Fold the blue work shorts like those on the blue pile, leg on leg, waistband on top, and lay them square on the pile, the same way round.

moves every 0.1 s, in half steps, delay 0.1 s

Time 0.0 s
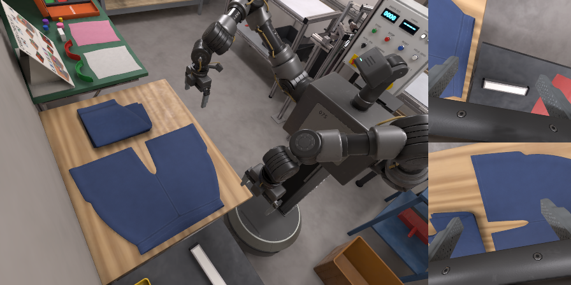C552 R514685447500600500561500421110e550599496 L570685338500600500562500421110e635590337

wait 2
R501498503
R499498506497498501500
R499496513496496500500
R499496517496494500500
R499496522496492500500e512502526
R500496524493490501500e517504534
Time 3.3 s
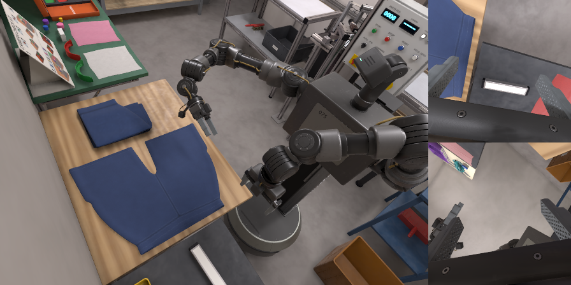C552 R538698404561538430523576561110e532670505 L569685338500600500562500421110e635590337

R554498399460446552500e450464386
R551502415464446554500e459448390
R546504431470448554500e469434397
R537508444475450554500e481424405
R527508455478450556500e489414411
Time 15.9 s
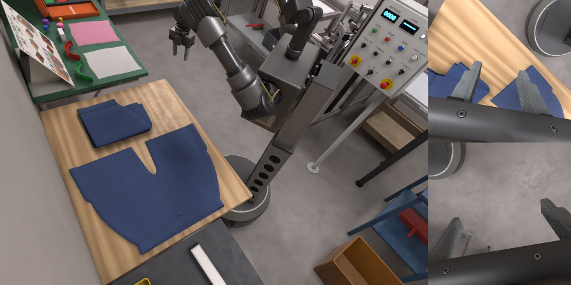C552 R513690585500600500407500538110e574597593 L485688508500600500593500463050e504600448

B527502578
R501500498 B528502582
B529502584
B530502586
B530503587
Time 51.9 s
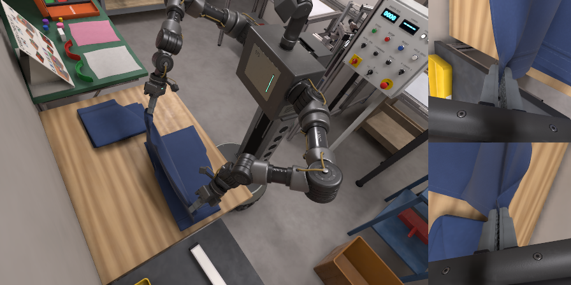C552 R465701431484586451472449419003e486623525 L519729339446576466565564541006e611651340

R451466473 L473488483
R455468474 L475490482
R458470476 L476492485
R460474477 L481494484
R465478481 L483494485
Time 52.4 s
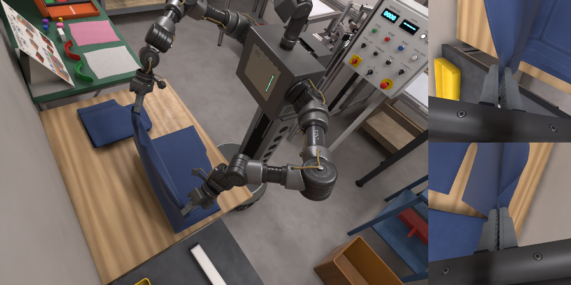C552 R455694425484586451472449419003e488623517 L514727336445576466565564541006e607650341

R478486490
L497498496
hold
hold
hold
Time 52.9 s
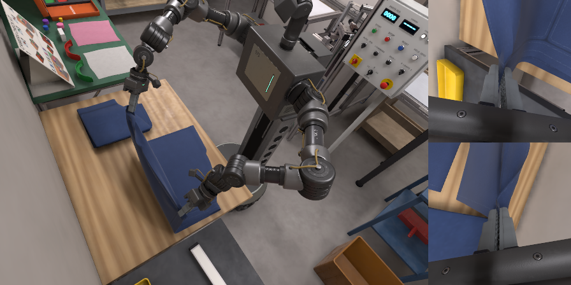C552 R453693423484586451472448419003e489623515 L512727335445576466565565541006e606650341

hold
hold
hold
hold
hold
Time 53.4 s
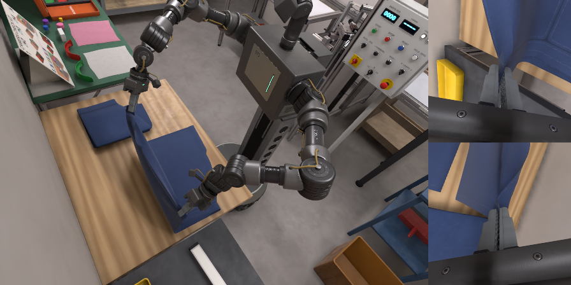C552 R453693423484586451472448419003e489623515 L512727335445576466565565541006e606650341

hold
hold
hold
hold
hold
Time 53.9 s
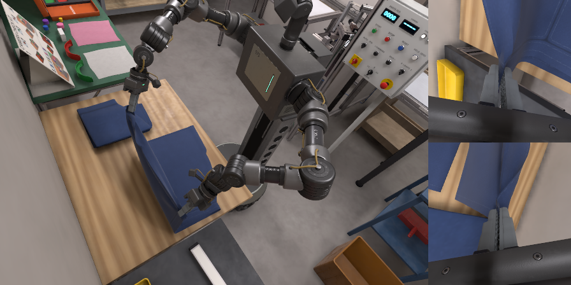C552 R452693423484586451472448419003e489623515 L512727335445576466565565541006e606650341

hold
hold
hold
hold
R510502511 L509502504
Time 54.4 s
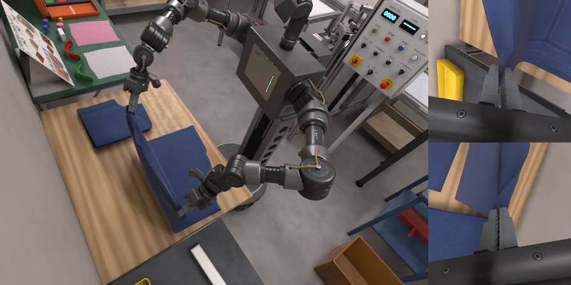C552 R453693423484586451472448419003e489623515 L512727335445576466565565541006e606650341

R524506520 L516502508
R534510527 L521502512
R537510530 L523502513
R541514530e494486532 L525504514
R541518530 L525506512
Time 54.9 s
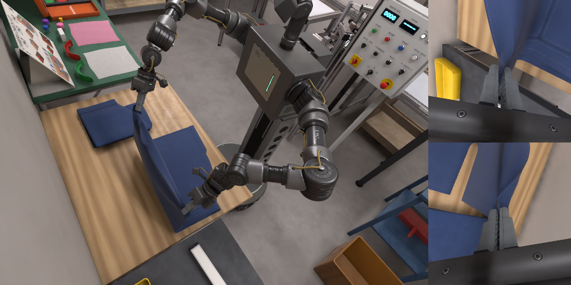C552 R461695429484586451472448419003e488621522 L517727338445576466565565541006e609650341

R543520531 L526506515
R543522531 L526508515
R543526531 L526508515
R543532531 L525512516
R546538530 L524518515
